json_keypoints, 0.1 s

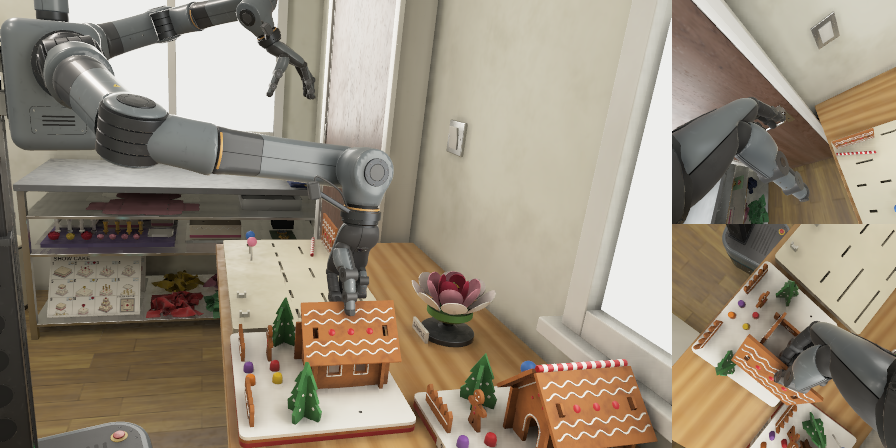R 424 -658 145, -20 -68 -71, 10 70 -70, 1, tips 17 38 124, 24 57 124, 6 54 125, -14 43 56. L 606 36 428, 0 0 -100, -100 0 0, 96, tips 17 13 122, 29 -106 123, 6 -107 125, -18 -107 121. Base. Camera 28 -1312 513, 46 84 -29, 88 -46 8
{"right": {"points": [447.1, -575.9, 229.7, 422.6, -664.9, 152.3, 424.7, -650.3, 137.6], "thumb": [16.7, 38.0, 123.9], "index": [24.4, 56.5, 124.3], "middle": [5.6, 54.3, 124.6], "ring": [-13.6, 43.1, 56.3]}, "left": {"points": [605.8, 35.7, 548.4, 547.7, 35.7, 428.5, 663.7, 35.7, 428.4], "thumb": [16.9, 12.6, 122.0], "index": [29.1, -106.0, 123.5], "middle": [5.6, -106.9, 124.6], "ring": [-18.0, -107.0, 121.0]}, "base": [0.0, 0.0, 0.000]}

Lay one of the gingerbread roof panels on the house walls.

{"right": {"points": [446.7, -571.6, 227.3, 424.3, -662.5, 151.5, 425.6, -648.6, 137.1], "thumb": [17.8, 52.2, 118.9], "index": [24.3, 50.1, 121.9], "middle": [5.6, 45.8, 120.2], "ring": [-13.5, 43.2, 56.3]}, "left": {"points": [605.8, 35.9, 548.4, 547.8, 35.9, 428.4, 663.8, 35.9, 428.4]}}
